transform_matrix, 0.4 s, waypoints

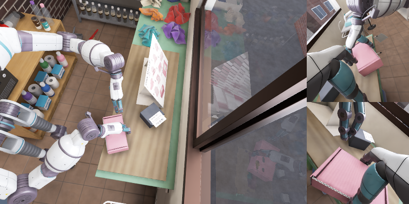R 566 71 886, 0 -1 -100, 91 40 -1, 119, tips 22 -13 151, 30 130 153, 6 133 152. L 536 248 973, 0 0 -100, -38 92 0, 119, tips 22 14 152, 30 -127 154, 6 -130 155. Base. Camera 730 -200 1949, 3 44 -90, 98 16 11
right matrix: -0.405 0.914 -0.003 0.566 0.914 0.405 -0.011 0.071 -0.009 -0.007 -1.000 0.886; gripper: 0.119; thumb: 0.022 -0.013 0.151; index: 0.030 0.130 0.153; middle: 0.006 0.133 0.152
left matrix: -0.925 -0.381 -0.002 0.536 -0.381 0.925 -0.001 0.248 0.003 0.000 -1.000 0.973; gripper: 0.119; thumb: 0.022 0.014 0.152; index: 0.030 -0.127 0.154; middle: 0.006 -0.130 0.155
base: 0.000 0.000 0.000

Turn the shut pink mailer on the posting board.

right matrix: -0.397 0.918 -0.006 0.566 0.918 0.397 -0.002 0.071 0.000 -0.006 -1.000 0.887; gripper: 0.107; thumb: 0.022 -0.006 0.153; index: 0.030 0.127 0.154; middle: 0.006 0.131 0.153
left matrix: -0.921 -0.389 -0.002 0.536 -0.389 0.921 -0.001 0.247 0.003 0.000 -1.000 0.974; index: 0.030 -0.130 0.153; middle: 0.006 -0.130 0.154
